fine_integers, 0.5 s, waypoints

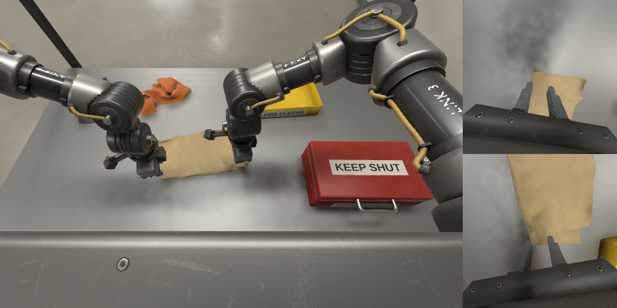R 445 -23 75, 12 2 -99, 98 18 12, 31. L 399 228 76, 12 2 -99, 98 18 12, 29. Base. Head 0 61. Camera 115 -1 675, 49 0 -87, 0 -100 0
44484,-2252,7540,19532,23531,1459,3061,39923,22846,7582,19547,23488,1434,2950,0,0,0,9,10648

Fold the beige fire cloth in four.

57437,35,6249,19915,24602,-436,3061,52435,26472,6328,19994,24607,-588,2950,-15,0,1,6,10649
